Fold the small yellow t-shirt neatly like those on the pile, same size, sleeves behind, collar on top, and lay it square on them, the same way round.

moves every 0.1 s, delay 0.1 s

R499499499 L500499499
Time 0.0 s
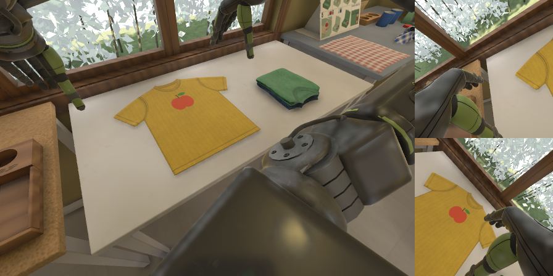C551 R515546363499600500426499567096t515488623i521606624m504606625r487607622l472604602e597518310 L427551323499600500574501432096t515512623i521394624m504394625r487393622l472396602e407511238 E453551

R499497499 L499497499
R499491499e500493500 L499492499e501492501
R500483499e501485500 L499484499e500484501
R500477499e501479500 L499477499e501478501
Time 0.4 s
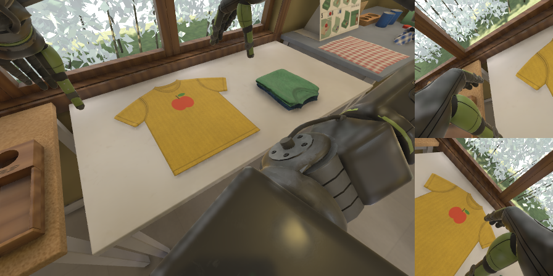C551 R515546363499600500426500567096t515488623i521606624m504606625r487607622l472604602e596518310 L427551323499600500574501432096t515512623i521394624m504394625r487393622l472396602e408511238 E453551

R499474499e499478500 L500474499e502477501
R499474499e499479501 L500475499e502478501
R500476499e500480501 L500477499e501479501
R500478499e500479500 L499478499e501479501
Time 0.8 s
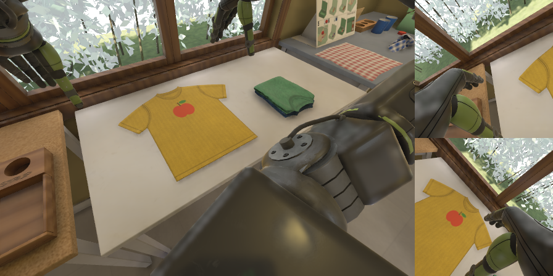C551 R515544363499600500426499567096t515488623i521606624m504606625r487607622l472604602e596519310 L427550323499600500574501432096t515512623i521394624m504394625r487393622l472396602e408512238 E453551

R499480499e500480500 L499480499e501480501
R499479499e500481500 L500479499e501480501
R499479499e500481500 L500479499e501480501
R500481499e501482500 L500481499e500481501
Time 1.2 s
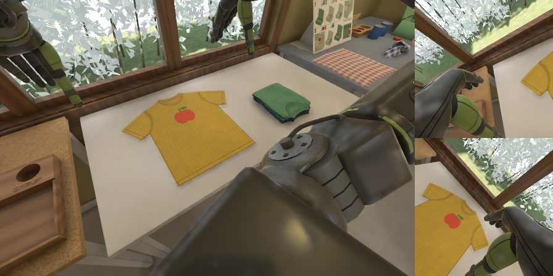C551 R515544363499600500426499567096t515488623i521606624m504606625r487607622l472604602e596519310 L427550323499600500574501433096t515512623i521394624m504394625r487393622l472396602e408512238 E453551

R500485499e502483500 L500485499e499482501
R499491499e502489500 L500492498e499488501
hold
R500499498 L499500499
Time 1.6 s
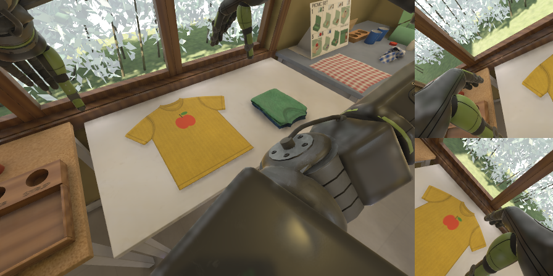C551 R515546363499600500426499567096t515488623i521606624m504606625r487607622l472604602e597518310 L427552323499600500574501432096t515512623i521394624m504394625r487393622l472396602e408511238 E453551

hold
hold
L500498498
B500497500
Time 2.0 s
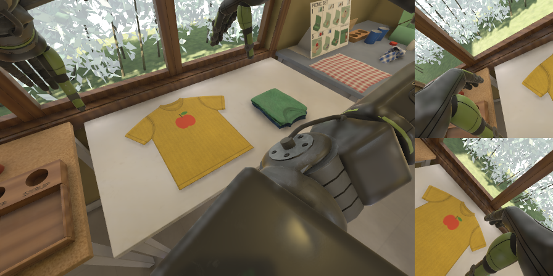C551 R515546363499600500426499567096t515488623i521606624m504606625r487607622l472604602e597518310 L427552323499600500574501432096t515512623i521394624m504394625r487393622l472396602e407512238 E453551

B499489500
B497480500
R503500502 B495471500
B494462500
